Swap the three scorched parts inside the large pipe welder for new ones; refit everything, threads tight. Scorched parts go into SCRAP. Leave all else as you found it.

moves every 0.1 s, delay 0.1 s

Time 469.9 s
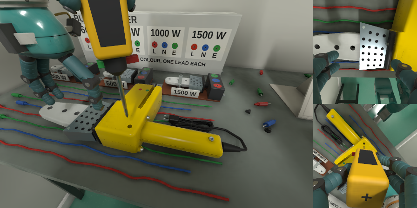C540 R487498287498600497421497439036t500474644i512529646m488525647e540402250 L457536297500600499597500476090t500554646i512447647m488448647e387456284 E514540

R502507497 L499513500501500501500
R502509497501500501500 L499514499
R501508497 L498512499
L497513498
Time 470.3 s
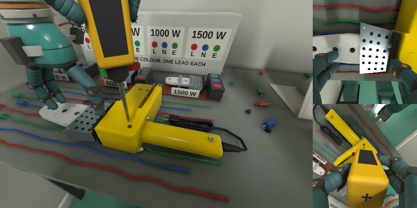C540 R487501286498600498421497439036t500474644i512529646m488525647e540403250 L456540297500600500597500476089t500554645i512447647m488448647e387458284 E514540

L496516497e502505503
L496519497
R500499501 L500500501500500501500t500500501
hold
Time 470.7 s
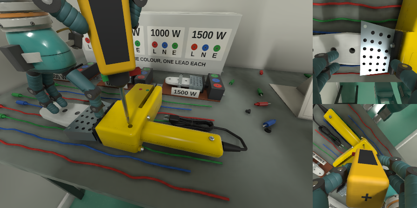C540 R488502285498600498421497439036t500474644i512529646m488525647e540403251 L456542297503600499597497476090t500554645i512447647m488448647e386458283 E514540

hold
hold
hold
L500503500
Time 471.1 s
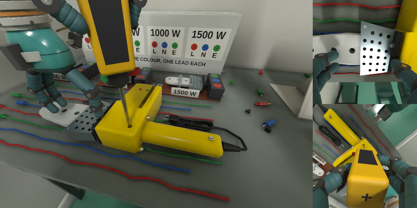C540 R487502285498600498421497439036t500474644i512529646m488525647e540403251 L456542297502600500597498476089t500554646i512447647m488448647e386458284 E514540

L499504500
L498506499
L498507499
L498509498
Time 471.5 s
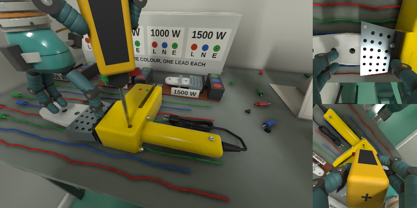C540 R487502285498600498421497439036t500474644i512529646m488525647e540403251 L456542297504600500597496476090t500554645i512447647m488448647e385458283 E514540

L498510498
L498511498
L497512497
L497513497
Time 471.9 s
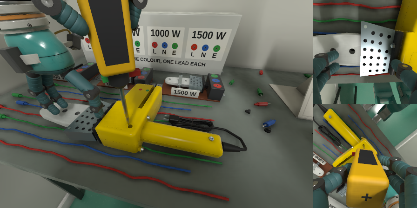C540 R487503285498600498421497439036t500474644i512529646m488525647e540403251 L455543297506600500597494476091t500555645i512447647m488448647e384459282 E514540

L497514497500500505500
L497514497
hold
Lt500497502
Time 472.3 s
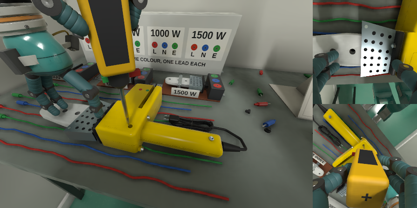C540 R487503285498600498421497439036t500474644i512529646m488525647e540403251 L455543297508600500597492476092t500556644i512447647m488448647e383459281 E514540

hold
Lt500496502
R501500501
R502502502
R502504502 Lt500496503
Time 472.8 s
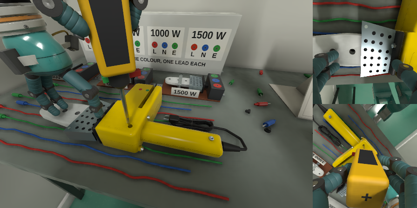C540 R488503286498600498421497439036t500474644i512529646m488525647e540403251 L455543297508600500597492476091t500556645i512447647m488448647e383459281 E514540

R501505501 Lt500495503
R500506501
R500507501 Lt500495502
R500507501
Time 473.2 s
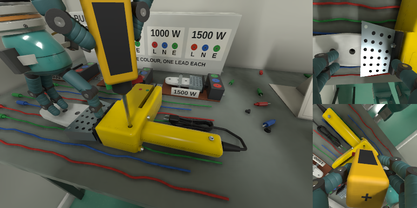C540 R488506286498600498421497439036t500474644i512529646m488525647e540405252 L455543297509600500597492476091t500555646i512447647m488448647e383458281 E514540

R500506501
R501503501 Lt500495502
hold
Lt500494501
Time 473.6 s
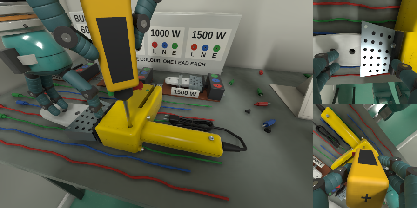C540 R488508286498600498421497439036t500474644i512529646m488525647e539405253 L455543297509600500597492476091t500555646i512447647m488448647e383458281 E514540

R500500501
hold
R500503501
R500505501 L497514497
R500507501
R500509501 L497514497
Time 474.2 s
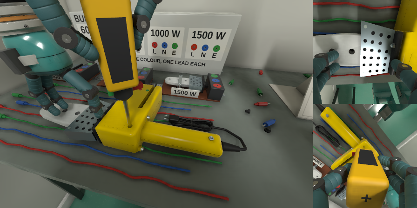C540 R488508286497600499421497439036t500474644i512529646m488525647e539405253 L455543297508600500597492476090t500554645i512447647m488448647e383459281 E514540

hold
R502509500t500540479i500466488
R501509500
Lt500494502
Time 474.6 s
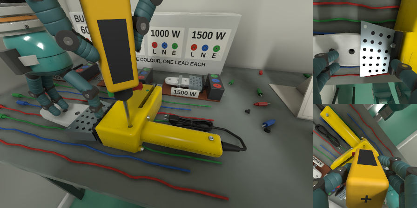C540 R488509286497600499421497439036t500474644i512529645m488525646e539406253 L455543297509600500597492477090t500554645i512447647m488448647e383459281 E514540

hold
R500509501
hold
R501509501
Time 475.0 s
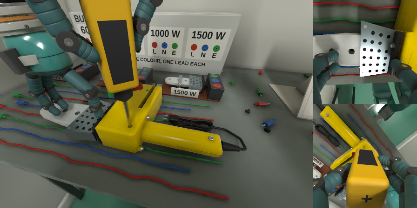C540 R488509286497600499421497438036t500474644i512529645m488525647e539406254 L455543297509600500597492477090t500554645i512447647m488448647e383459282 E514540

hold
R500509501
R500509501
hold
